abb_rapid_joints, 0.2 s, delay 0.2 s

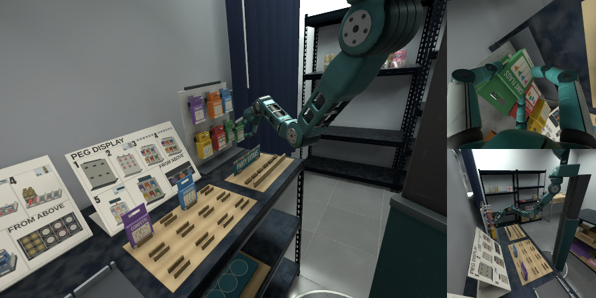R joints 3 31 82 -6 -47 -138, 716 11 134, 53 31 -79, -78 55 -30, 63, tips 0 -45 152, 24 14 150, -41 23 152. Torso joints 693. Base. Camera -236 462 462, 88 -31 -37, -37 -92 -11
MoveAbsJ [2.7,30.6,81.9,-5.7,-46.7,-138.4], vmax, fine, tool0;
g_MoveTo 63.5;
Set_thumb [0.0,-45.5,152.1];
Set_index [24.0,13.9,149.5];
Set_middle [-40.6,23.5,152.0];
Set_torso [692.9];
Set_base [0.0,0.0,0.0];

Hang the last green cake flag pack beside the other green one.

MoveAbsJ [2.2,31.1,80.9,-6.8,-46.0,-137.4], vmax, fine, tool0;
g_MoveTo 48.9;
Set_thumb [0.0,-32.1,150.1];
Set_index [24.1,13.5,149.6];
Set_middle [-24.5,14.4,149.0];
Set_base [0.0,-0.1,0.0];
